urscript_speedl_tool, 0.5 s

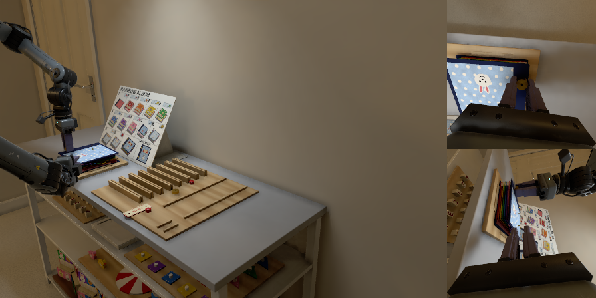R -536 472 1195, -9 5 99, -6 -100 5, 13. L -635 480 1374, 0 100 0, -63 0 78, 23. Base. Camera 555, 0 34 94, 100 1 0

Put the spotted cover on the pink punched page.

speedl(in_tool([0.000, 0.000, 0.000, 0.00, 0.00, 0.00]), a=5) # right
rq_move(219) # right
speedl(in_tool([0.002, -0.002, 0.006, 0.00, 0.00, 1.74]), a=5) # left
rq_move(204) # left
set_base([0.000, 0.000, 0.000])
